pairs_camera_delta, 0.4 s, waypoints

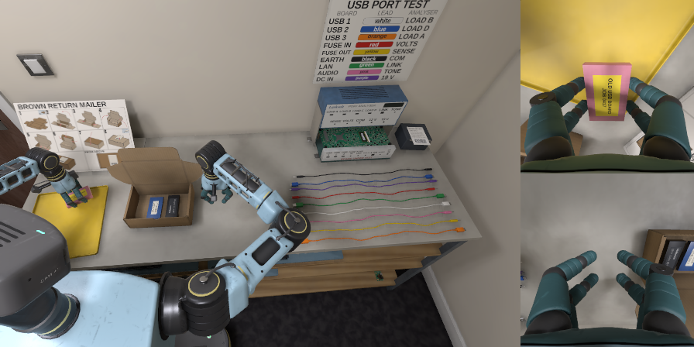R -149 80 982, -3 60 80, -100 5 -7, 26, tips 19 -21 131, 19 21 131, -19 21 131, -19 -21 131. L -701 86 1069, -3 59 80, -57 -67 47, 50, tips 19 33 131, 19 -34 131, -19 -34 131, -19 33 131. Base. Camera 1849, 3 -60 -80

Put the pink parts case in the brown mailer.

R: position x=+0 y=+0 z=+0 rotation rx=+0.1 ry=+0.0 rz=+0.0 grip=-1 thumb thumb_x=+0 thumb_y=+0 thumb_z=+0 index index_x=+0 index_y=+0 index_z=+1 middle middle_x=+0 middle_y=+0 middle_z=+1 ring ring_x=+0 ring_y=+0 ring_z=+0 | L: position x=+24 y=-17 z=-36 rotation rx=+0.0 ry=-7.8 rz=-10.6 grip=-15 thumb thumb_x=+0 thumb_y=-12 thumb_z=-2 index index_x=+0 index_y=+21 index_z=-5 middle middle_x=+0 middle_y=+21 middle_z=-5 ring ring_x=+0 ring_y=-20 ring_z=-5 | base forward=+0 left=+0 turn_left=+0.0
